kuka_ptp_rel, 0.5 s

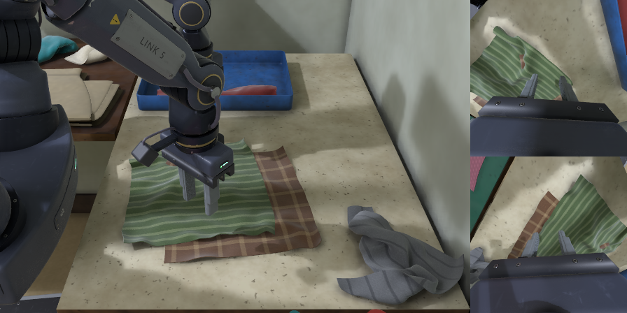R joints -9 32 6 114 -30 42 -3, 409 -118 95, 2 6 -100, -66 75 3, 40. L joints -41 38 -39 112 5 40 -40, 422 146 96, 1 -1 -100, 70 71 1, 44. Torso joints 489. Base. Camera 398 -712 611, 9 80 -59, 99 -11 0

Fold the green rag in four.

R: PTP_REL {A1 3.05, A2 5.95, A3 4.68, A4 -8.09, A5 -4.36, A6 4.64, A7 -14.32}
L: PTP_REL {A1 6.63, A2 2.38, A3 5.31, A4 -6.17, A5 -2.96, A6 1.68, A7 -12.16}
